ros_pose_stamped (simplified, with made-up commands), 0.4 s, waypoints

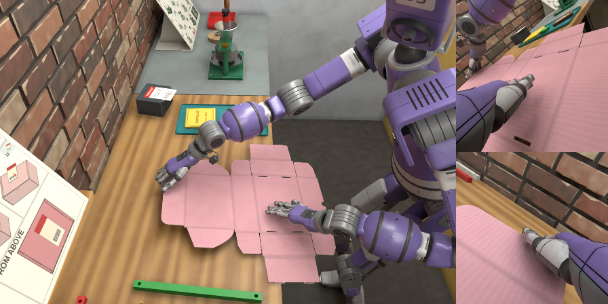R 681 17 801, 7 16 -99, 98 17 10, 0, tips 64 96 80, 23 79 105, 5 84 111, -13 79 106. L 303 144 765, 13 -10 -99, -75 64 -16, 28, tips 55 -104 75, 27 -143 97, 4 -149 107, -18 -144 98. Base. Camera 482 849 1752, 3 -73 -69, -100 -3 -1
right_pose: {position: {x: 0.6812, y: 0.0172, z: 0.8006}, orientation: {x: -0.638, y: -0.765, z: -0.083, w: 0.023}}
right_gripper: {position: 0.0000}
right_thumb: {thumb_x: 0.0644, thumb_y: 0.0957, thumb_z: 0.0795}
right_index: {index_x: 0.0235, index_y: 0.0793, index_z: 0.1051}
right_middle: {middle_x: 0.0048, middle_y: 0.0842, middle_z: 0.1111}
right_ring: {ring_x: -0.0134, ring_y: 0.0786, ring_z: 0.1059}
left_pose: {position: {x: 0.3026, y: 0.1435, z: 0.7651}, orientation: {x: -0.417, y: 0.905, z: -0.073, w: 0.035}}
left_gripper: {position: 0.0276}
left_thumb: {thumb_x: 0.0553, thumb_y: -0.1037, thumb_z: 0.0745}
left_index: {index_x: 0.0272, index_y: -0.1435, index_z: 0.0972}
left_middle: {middle_x: 0.0040, middle_y: -0.1490, middle_z: 0.1075}
left_ring: {ring_x: -0.0176, ring_y: -0.1439, ring_z: 0.0982}
base: {forward: 0.0000, left: 0.0000, turn_left: 0.000}

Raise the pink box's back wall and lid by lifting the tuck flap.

right_pose: {position: {x: 0.6762, y: 0.0167, z: 0.8300}, orientation: {x: -0.638, y: -0.765, z: -0.083, w: 0.022}}
right_thumb: {thumb_x: 0.0648, thumb_y: 0.0962, thumb_z: 0.0792}
right_index: {index_x: 0.0234, index_y: 0.0794, index_z: 0.1050}
right_middle: {middle_x: 0.0048, middle_y: 0.0841, middle_z: 0.1110}
right_ring: {ring_x: -0.0133, ring_y: 0.0784, ring_z: 0.1059}
left_pose: {position: {x: 0.2977, y: 0.1444, z: 0.7314}, orientation: {x: -0.420, y: 0.904, z: -0.072, w: 0.035}}
left_gripper: {position: 0.0300}
left_thumb: {thumb_x: 0.0551, thumb_y: -0.1037, thumb_z: 0.0746}
left_index: {index_x: 0.0272, index_y: -0.1435, index_z: 0.0962}
left_middle: {middle_x: 0.0041, middle_y: -0.1546, middle_z: 0.1013}
left_ring: {ring_x: -0.0179, ring_y: -0.1442, ring_z: 0.0976}
base: {forward: 0.0000, left: -0.0001, turn_left: 0.000}
